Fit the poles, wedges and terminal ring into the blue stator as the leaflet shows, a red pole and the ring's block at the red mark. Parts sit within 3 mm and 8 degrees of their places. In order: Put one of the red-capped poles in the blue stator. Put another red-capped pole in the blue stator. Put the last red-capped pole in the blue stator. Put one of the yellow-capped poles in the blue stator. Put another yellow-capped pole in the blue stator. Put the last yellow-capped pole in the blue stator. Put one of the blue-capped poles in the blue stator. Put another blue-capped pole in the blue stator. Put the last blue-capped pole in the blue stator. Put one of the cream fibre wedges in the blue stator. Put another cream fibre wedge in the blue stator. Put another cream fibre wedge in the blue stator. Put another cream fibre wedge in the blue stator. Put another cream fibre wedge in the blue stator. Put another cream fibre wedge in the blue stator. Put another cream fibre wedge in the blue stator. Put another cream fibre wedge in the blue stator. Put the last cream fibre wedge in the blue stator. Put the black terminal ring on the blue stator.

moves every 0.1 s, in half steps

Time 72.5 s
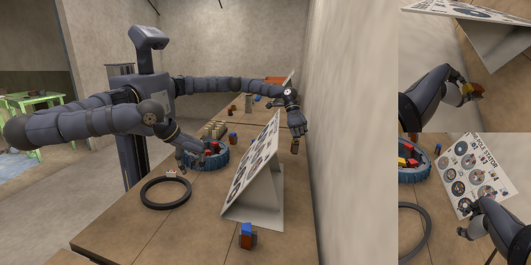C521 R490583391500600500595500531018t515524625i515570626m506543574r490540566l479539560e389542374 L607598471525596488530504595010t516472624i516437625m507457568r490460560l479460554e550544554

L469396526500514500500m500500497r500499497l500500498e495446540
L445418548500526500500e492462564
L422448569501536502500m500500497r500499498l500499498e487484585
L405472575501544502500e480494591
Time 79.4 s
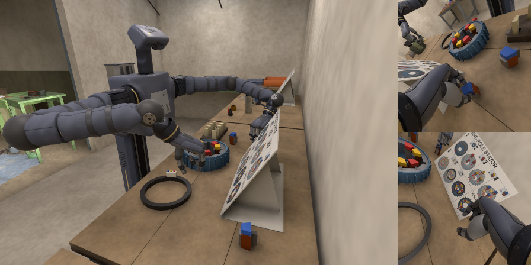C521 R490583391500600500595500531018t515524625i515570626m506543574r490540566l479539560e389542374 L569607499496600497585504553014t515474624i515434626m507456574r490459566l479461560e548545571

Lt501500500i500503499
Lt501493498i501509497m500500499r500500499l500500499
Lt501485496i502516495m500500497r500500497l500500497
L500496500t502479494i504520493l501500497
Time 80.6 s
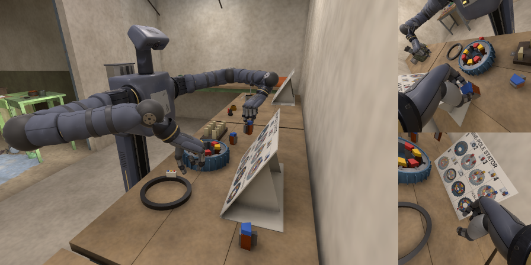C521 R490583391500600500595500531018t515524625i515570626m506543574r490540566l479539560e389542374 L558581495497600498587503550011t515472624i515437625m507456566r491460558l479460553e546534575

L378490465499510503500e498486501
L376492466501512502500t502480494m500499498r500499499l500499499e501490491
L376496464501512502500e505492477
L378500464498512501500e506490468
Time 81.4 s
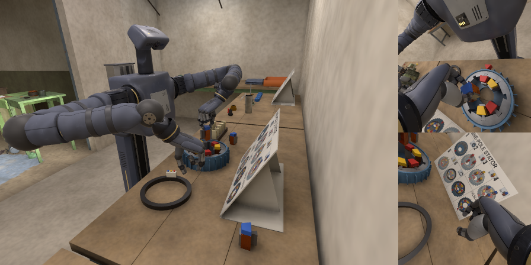C521 R490583391500600500595500531018t515524625i515570626m506543574r490540566l479539560e389542374 L502580480496600499594504533011t515472624i515437626m507455563r490458556l478459551e548528561

L420532477499508503500e504502444
L451544485
L477550493
L490546497
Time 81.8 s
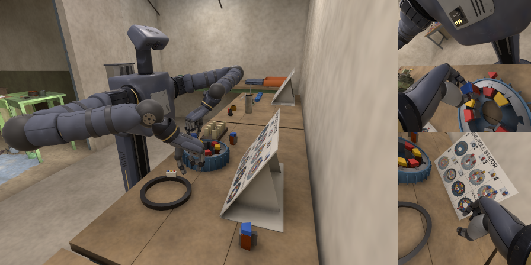C521 R490583391500600500595500531018t515524625i515570626m506543574r490540566l479539560e389542374 L489589476496600499595504530011t515472624i515437626m507455563r490458556l478459551e549530551

L497526499
hold
L500498500
L500498500
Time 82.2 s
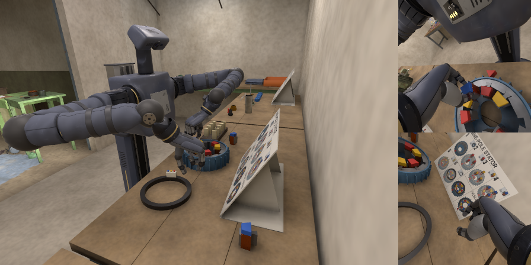C521 R490583391500600500595500531018t515524625i515570626m506543574r490540566l479539560e389542374 L489593476495600499595505530011t515472624i515437626m507455563r490458556l478459551e549533551

L500498500500502500500
L502500499
L502502499500502500500
L500504500
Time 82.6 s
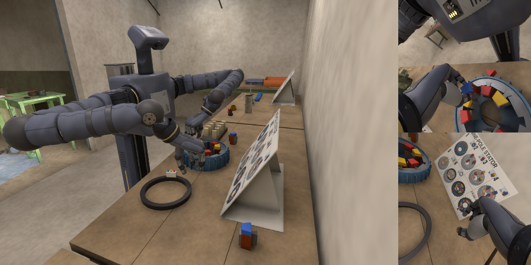C521 R490583391500600500595500531018t515524625i515570626m506543574r490540566l479539560e389542374 L489593476495600499596505529011t515472624i515437626m507455563r490458556l478459551e549533550

L500506500500502500500
L500508500
L500508500
L500508500
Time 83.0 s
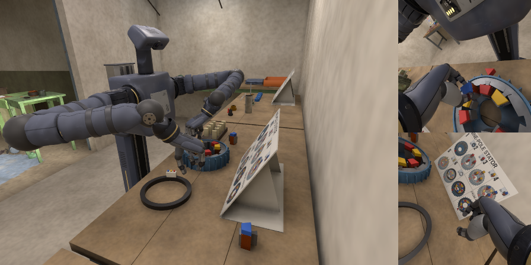C521 R490583391500600500595500531018t515524625i515570626m506543574r490540566l479539560e389542374 L490596476495600499596505528011t515472624i515437626m507455563r490458556l478459551e549535550

L500508500
hold
hold
hold
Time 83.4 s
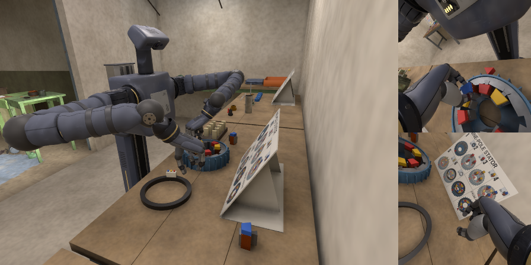C521 R490583391500600500595500531018t515524625i515570626m506543574r490540566l479539560e389542374 L490597476495600499596505528011t515472624i515437626m507455563r490458556l478459551e549536550

R516502484500508500500t500499500i499501500 L499510503e499498498
R535504467500514500500 L499522503e501504497
R556508447500522500500i500501500 L500526500e501510496
R570510434499530498500 L500524500
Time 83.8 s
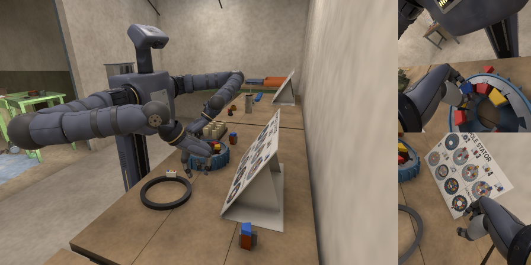C521 R495583386500600501597500524019t515523625i515571626m507543574r490540566l479539560e395541372 L489600476495600499596505528011t515472624i515437626m507455563r490458556l478459551e550537549

R576514425501532496500 L500520500
R579514422499534496500e564494491 L500514500t501485496i503515495
R581520422499534496500e571494493 Lt500495499i501505499
R580526424499534496500 L501496502t500501500i500499500
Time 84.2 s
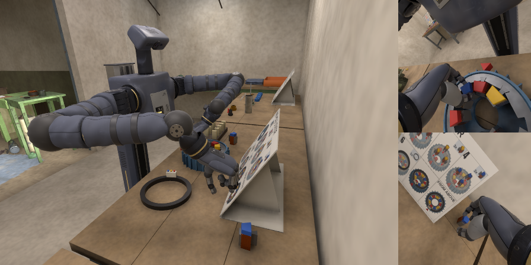C521 R514587368502600501600498497019t515523625i515571626m507543574r490540566l479539560e409541370 L489605476495600499596505528012t515473624i516436626m507455563r490458556l478459551e550539549

R567540435499530496500 L501494502t500502500i499498500
R553550450497522497500 L500490500t500503500i499497500
R530552471497514499500 L500472500t500504500i500497500
R513546487 L501450504500498500500t500502500i500496499m500502503r500500503l500500503
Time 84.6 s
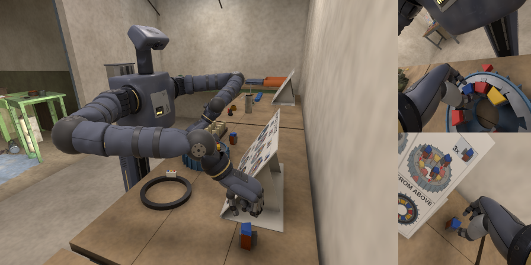C521 R526597357503600500598497480019t515523625i515571626m507543574r490540566l479539560e421544370 L490601476495600499596505528017t515476624i515433626m507455563r490458556l478459551e549537549

R502526495 L513432521499488498500m500501504r500501504l500501503e494454544
L529424543499474498500i500499500m500500506r500502507l501502506
R499498503499500498500 L550442567500458500500m499500506r500501504
L566468587502446499500m499500506r500500503l500500503e464488660
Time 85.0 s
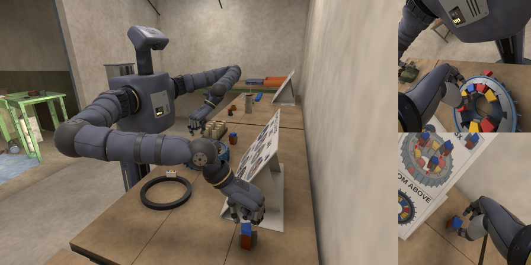C521 R526601356504600500598496479019t515523625i515571626m507543574r490540566l479539560e421546370 L494588482497600498591504541019t515477624i515430625m507456568r490459562l479460556e547529568

L573482596502440499500m500501504r500500502l500500502e443500667
L572486594502440499500m500500502r500500502e426516662
L570488594502440499500m500500502r500500502e411528647
L570490594504440499500r500500502l500500501
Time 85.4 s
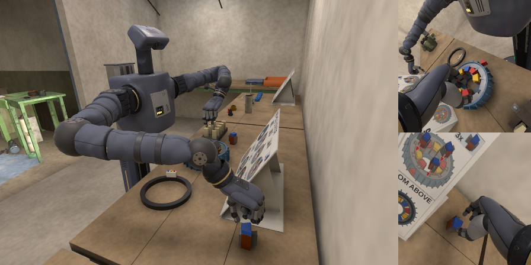C521 R526601356504600500598496479019t515523625i515571626m507543574r490540566l479539560e421545370 L512584505498600496560504580018t515477624i515430626m506457573r490459565l479461559e531532603

L573492596504440499500r500501501
L575494595504438499500
L575496595504438499500
L575500595504440501500
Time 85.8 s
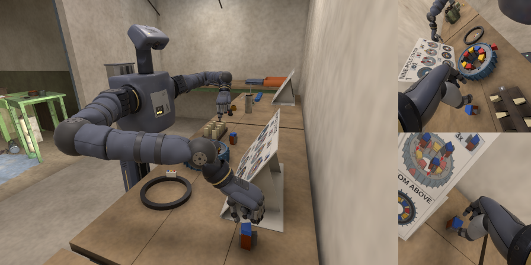C521 R526601357504600500598496479019t515523625i515571626m507543574r490540566l479539560e421545370 L527582526500600497517503598018t515476624i515430626m506457574r490460566l478461560e508544624

L571500592504442501500e419546536
L567500585504446499500
L554500566502458499500
L538502548502470499500
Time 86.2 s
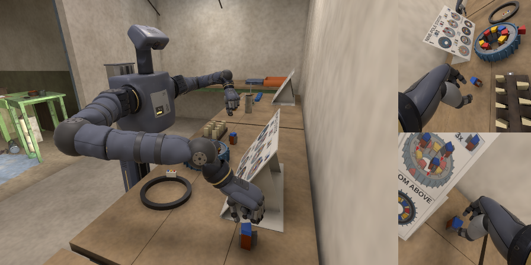C521 R526601357504600500598496479019t515523625i515571626m507543574r490540566l479539560e421545370 L540582542500600498482502598018t515477624i515430626m506457574r490460566l478461560e493552630

L519502525504484499500
hold
hold
hold
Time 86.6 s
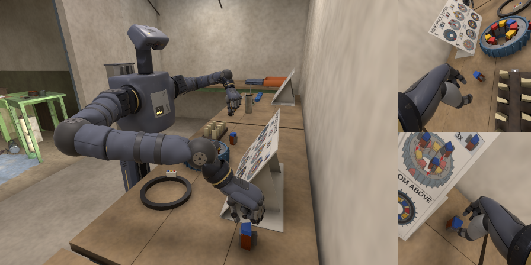C521 R526601356504600500598496479019t515523625i515571626m507543574r490540566l479539560e421545370 L543582547500600499472501596018t515476624i515430626m506457574r490460566l478461560e491552631

R501518502500498500500
R501536502t501505500i500495500
R500538500498498501500t501506500
R500524500t500505500i500494500
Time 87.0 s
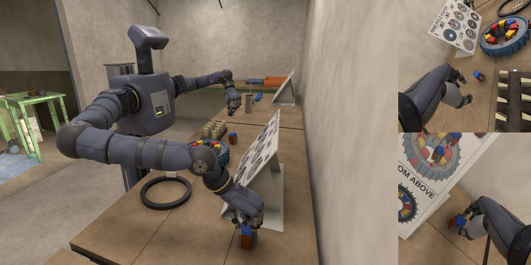C521 R526606357504600499598496481014t515526625i515568626m507543574r490540566l479539560e422547370 L544582547500600499472501596018t515476624i515430626m506457574r490460566l478461560e491552631

R498512501t500502500i500494500
Rt500499500i500494500
Rt501507498i501493498l500500499
Rt501516496i502486495m500500497r500500497l500500497
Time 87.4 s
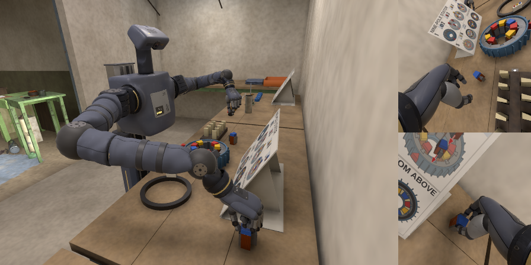C521 R526608357504600499598496481012t515527625i515564626m507543574r490540566l479539560e422548370 L544583547500600499472501596018t515476624i515430626m506457574r490460566l478461560e491552631

R500496500t502522493i503481493l501500497
R500476500m500500497r500500497 L500498500
R501448502i503480493m500500497r500500497l501501497
R501416502m500500497e495470498
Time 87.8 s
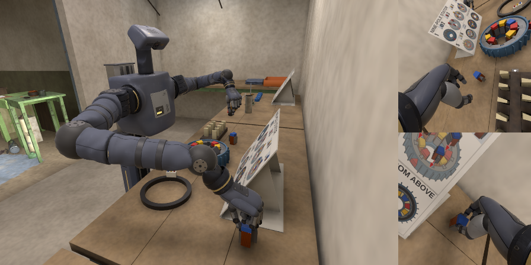C521 R526605356504600499598496481010t515529624i515564625m507543571r490540563l479539557e421546370 L544582547500600500472501596018t515476624i515430626m506457574r490460566l478461560e491552631

R498396505m500500497r500500497l500500498e494462500
R484390516500502500500m500500497r500501497l500500498e483464499
R468398530500504500500e464470500
R448412545500508500500m500500497r500501497l500501498e449478500
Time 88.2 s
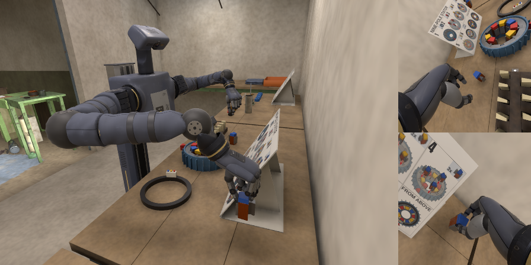C521 R523582360504600499598496479010t515529624i515564625m507544567r490541559l479540553e417539370 L544582547500600499472501596018t515476624i515430626m506457574r490460566l478461560e491552631

R432424561502510499500e437484502
R425434570501510502500e436488505
R426436574501510502500m500501498r500501499l500501499e443488507
R428444581501512502500
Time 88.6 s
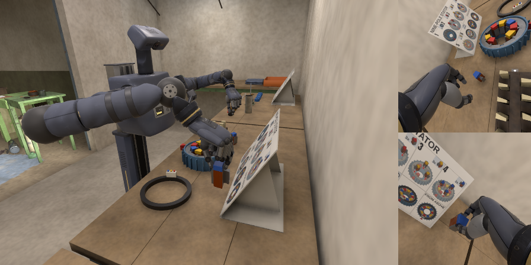C521 R507567374504600498596495472010t515529624i515564625m507544564r490542557l478541552e404536371 L544582547500600500472501596018t515476624i515430626m506457574r490460566l478461560e491553631

R435452590503514501500
R450464602503514501500
R466478611501516502500
R485496617501516502500
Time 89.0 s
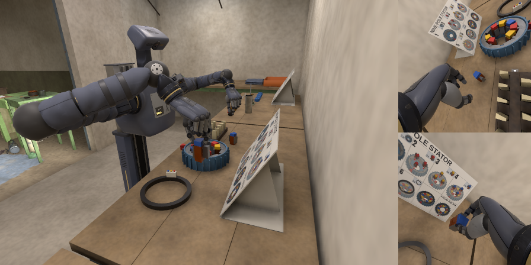C521 R496559396504600498592495461010t515529624i515564625m507545563r490542556l478541551e401534372 L543582547500600500472501596018t515476624i515430626m506457574r490460566l478461560e491552631

R503510620501516502500e579460496
R519522616500516500500e606454502
R526532614500516500500e626456510
R530536612503514501500e642462526
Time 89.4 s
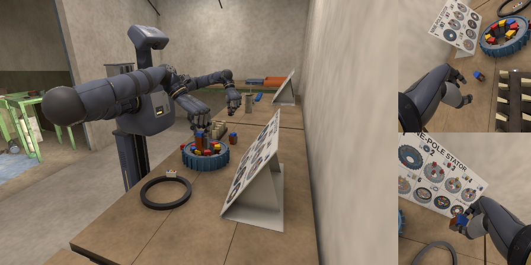C521 R498564421504600497587495450010t515529624i515564625m507545563r490542556l478541551e423525372 L544582547500600500472501596018t515476624i515430626m506457574r490460566l478461560e491552631

R534536611503514501500e652468543
R533536609501514502500e654474562
R533536609500514500500e647478577
R532534612502514499500e634472596
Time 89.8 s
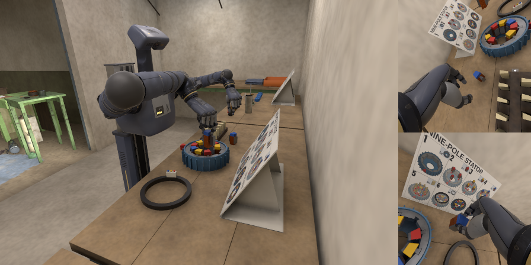C521 R506573444503600497581496441010t515529624i515564625m507545563r490542556l478541551e456519385 L544582547500600500472500596018t515476624i515430626m506457574r490460566l478461560e491552631

R531536610502514499500e617466608
R527538598500514500500e596470609
R522542583500512500500e575480601
R516548558502508499500e552500573
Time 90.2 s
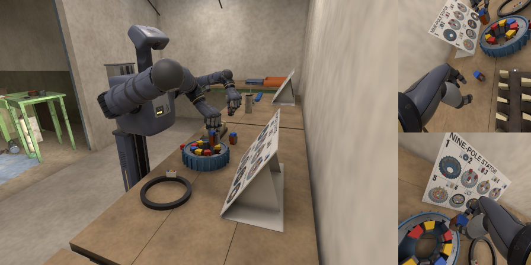C521 R512580464503600497575496434010t515529624i515564625m507545563r490542556l478541551e478513408 L544582547500600500472501596018t515476624i515430626m506457574r490460566l478461560e491552631

R509550533
R502548512 L499500498
R501540502
R500522500
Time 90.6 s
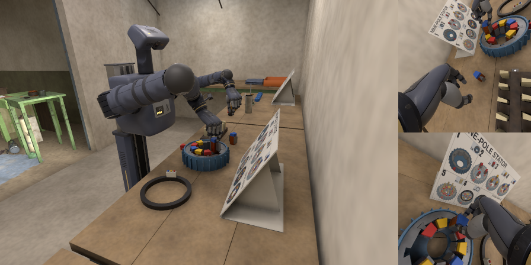C521 R513593470503600498573497432010t515529624i515564625m507545563r490542556l478541551e483519413 L544582547500600500472501596018t515476624i515430626m506457574r490460566l478461560e491552631

R499506503499502498500
hold
hold
hold
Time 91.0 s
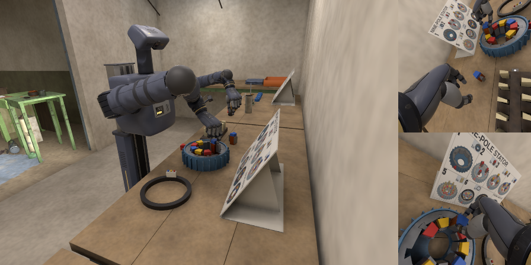C521 R513594471504600498573496432010t515529624i515564625m507545563r490542556l478541551e484519414 L544582547500600499472501596018t515476624i515430626m506457574r490460566l478461560e491552631

R499498498
R499500498500498500500
R500504500
R498506501
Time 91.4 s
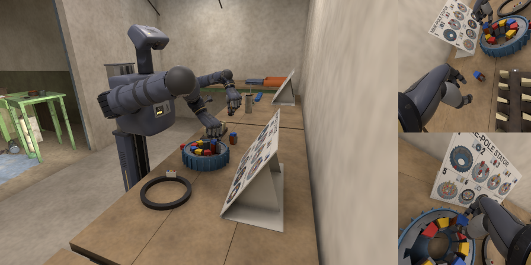C521 R513594470503600498573496432010t515529624i515564625m507545563r490542556l478541551e484520414 L544582547500600499472501596018t515476624i515430626m506457574r490460566l478461560e491552631

R498508501
R500508500t501520494r499501499
R500506500
R500506500
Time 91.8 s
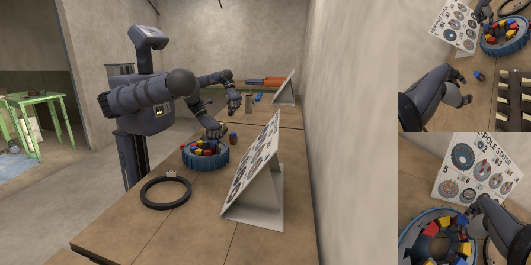C521 R513596470503600498573496432010t515529624i515564625m507545563r490543556l478541551e485521414 L544582547500600499472501596018t515476624i515430626m506457574r490460566l478461560e491552631

hold
hold
hold
R498510501
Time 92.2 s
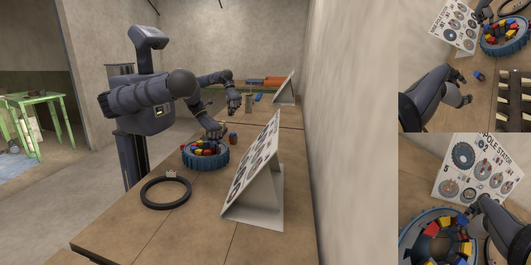C521 R513597470503600498573496432010t515529624i515564625m507545563r490543556l478541551e485522414 L544582547500600499472501596018t515476624i515430626m506457574r490460566l478461560e491552631

R498522501
R500526500
R500522500
R498520501e505506509
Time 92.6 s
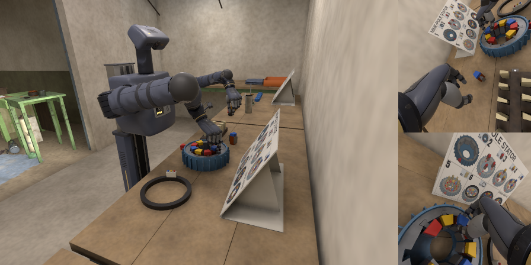C521 R513603470503600498573496432010t515529624i515564625m507545563r490543556l478541551e486525415 L544582547500600499472501596018t515476624i515430626m506457574r490460566l478461560e491552631

R500516500t501515496i503484495
Rt500505499i501495499
R500496500t500499500i500501500
R498494501t500498500i499502500
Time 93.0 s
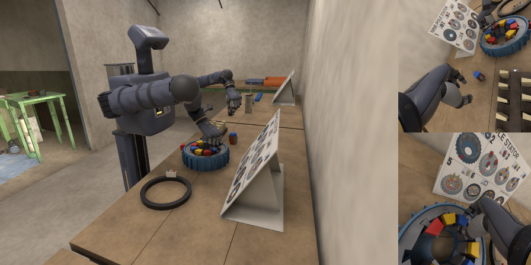C521 R513605470504600498573496432012t515528625i515566626m507545563r490543556l478541551e487526416 L544582547500600499472501596018t515476624i515430626m506457574r490460566l478461560e491552631

R498492501t500497500i500503500
R498480501t500496500i500503500
R500468500
R500456500m500499502r500499502l500499502
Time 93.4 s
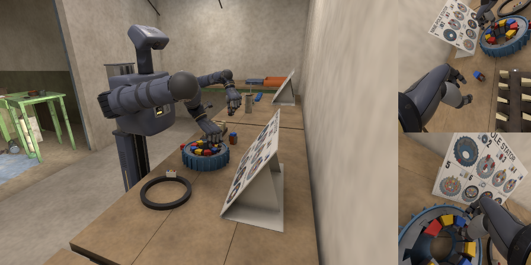C521 R513601470504600498573496432017t515525624i515569626m507545563r490543556l478541551e486523415 L544582547500600499472501596018t515476624i515430626m506457574r490460566l478461560e491552631

R500448500m500499506r500498504l500499503
R500454500m500498507r500499503
R500466500m499500506r500499506l501499505
R500482500m500500502
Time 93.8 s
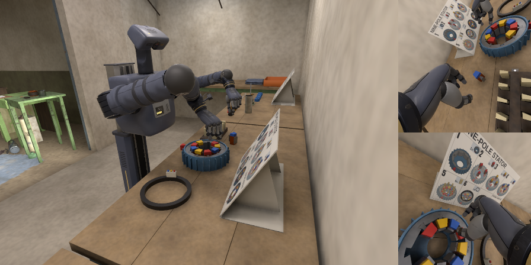C521 R513591471504600498573496432018t515523624i515570626m507543570r490541560l478540555e483518413 L544582547500600499472501596018t515476624i515430626m506457574r490460566l478461560e491552631

Rm500500502r500500504l500500503
Rm500500502r500500502l500500502
Rr500500502
Rm500500502 B499500500
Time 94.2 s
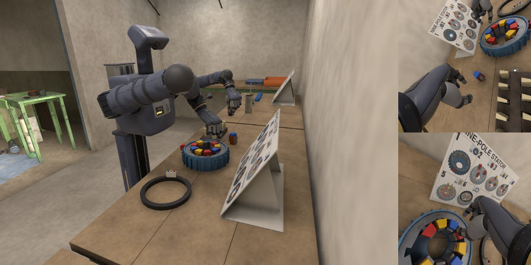C521 R513590470503600498573496432018t514523624i515570626m506543572r490541565l478539559e483518413 L544582547500600499472501596018t515476624i515430626m506457574r490460566l478461560e491552631

Rm500501502l501500501 B492500502
B480500506
B466500510
B454499514
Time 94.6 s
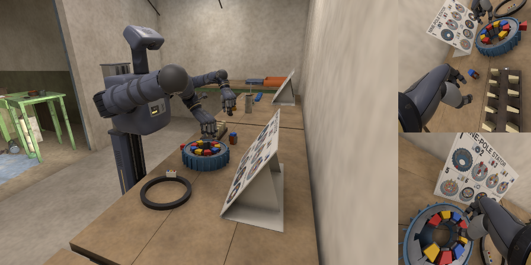C521 R505591477503600498575496434018t514523624i515570626m507544574r490541566l479539559e477518418 L534583554500600500470500595018t515476624i515430626m506457574r490460566l478461560e482552635

B446499516
B442499516
B441499515
B444499515
